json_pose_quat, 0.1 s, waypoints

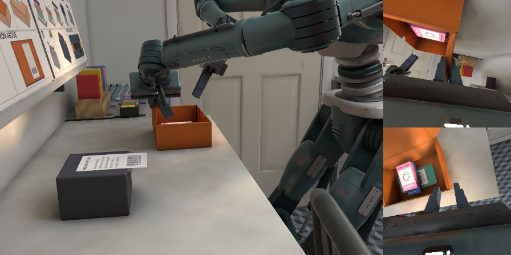R 398 -120 101, 47 2 -88, -10 -99 -7, 30. L 536 52 113, -5 -81 -58, 100 -6 0, 8. Base. Camera 612 1005 302, -17 -95 -26, -98 18 -3
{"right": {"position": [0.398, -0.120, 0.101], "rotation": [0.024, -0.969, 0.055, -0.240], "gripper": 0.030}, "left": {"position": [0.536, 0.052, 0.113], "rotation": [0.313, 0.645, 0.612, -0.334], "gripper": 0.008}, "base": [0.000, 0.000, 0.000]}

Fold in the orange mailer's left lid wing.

{"right": {"position": [0.403, -0.142, 0.106], "rotation": [0.084, -0.969, 0.102, -0.208]}, "left": {"rotation": [0.315, 0.645, 0.611, -0.334], "gripper": 0.000}}
